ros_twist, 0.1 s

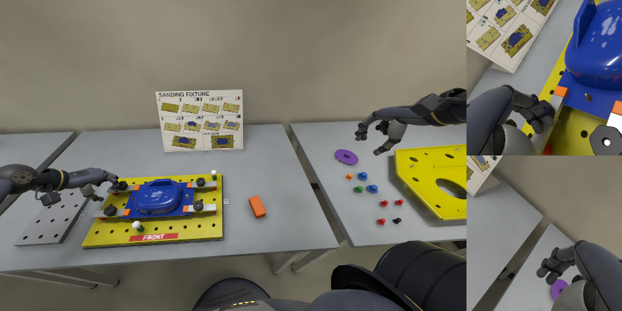R 356 -471 304, 1 0 -100, 100 -9 1, 44, tips 15 17 124, 24 77 125, 6 76 125, -10 40 66, -21 39 60. L 528 349 93, 0 0 -100, -69 72 0, 34, tips 15 -20 124, 24 -69 125, 6 -68 123, -10 -40 66, -21 -39 59. Base. Head -14 46. Camera 122 -22 600, 68 -16 -72, -24 -97 0

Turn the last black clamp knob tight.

right_twist: {linear: {x: 0.000, y: 0.000, z: 0.000}, angular: {x: 0.00, y: 0.00, z: 0.00}}
right_gripper: {position: 0.044}
right_thumb: {thumb_x: 0.000, thumb_y: 0.000, thumb_z: 0.000}
right_index: {index_x: 0.000, index_y: 0.000, index_z: 0.000}
right_middle: {middle_x: 0.000, middle_y: 0.000, middle_z: 0.000}
right_ring: {ring_x: 0.000, ring_y: 0.000, ring_z: 0.000}
right_little: {little_x: 0.000, little_y: 0.000, little_z: 0.000}
left_twist: {linear: {x: 0.075, y: 0.003, z: -0.004}, angular: {x: 0.00, y: 0.00, z: 0.00}}
left_gripper: {position: 0.038}
left_thumb: {thumb_x: 0.000, thumb_y: 0.000, thumb_z: 0.000}
left_index: {index_x: 0.000, index_y: 0.000, index_z: 0.000}
left_middle: {middle_x: 0.004, middle_y: -0.026, middle_z: 0.007}
left_ring: {ring_x: 0.000, ring_y: 0.000, ring_z: 0.000}
left_little: {little_x: 0.000, little_y: 0.000, little_z: 0.000}
cmd_vel: {linear: {x: 0.005, y: 0.000}, angular: {z: 0.01}}
head: {pan: 0.00, tilt: 0.00}
